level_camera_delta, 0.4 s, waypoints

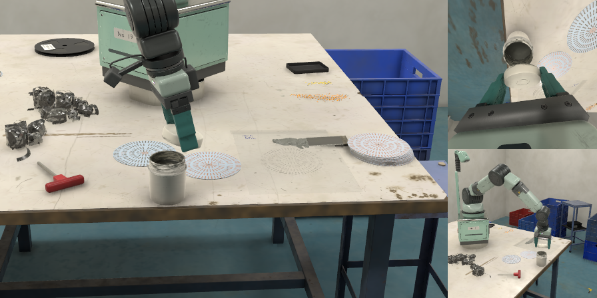R -62 460 1107, 21 97 7, -33 0 94, 70. Camera 578, 1 40 92, 100 -2 0

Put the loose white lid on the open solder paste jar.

R487520494500500500490
